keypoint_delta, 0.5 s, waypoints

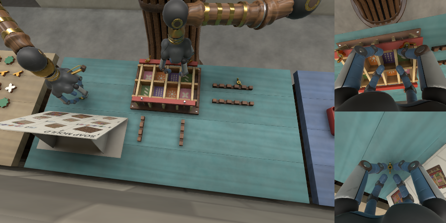R -491 736 361, 0 100 0, -28 0 -96, 32, tips 0 -26 179, 26 0 179, 0 26 179, -26 0 179. L 2 675 461, 0 100 1, 87 -1 49, 62, tips 0 42 179, 40 0 179, 0 -39 179, -40 0 178. Base. Camera 1604, -6 94 33, 100 6 0

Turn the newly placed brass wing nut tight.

R500499501i500500501m500500500r500500500 L540500523480501517522500479t500497499i500500500m500500500r500500500 B500500500
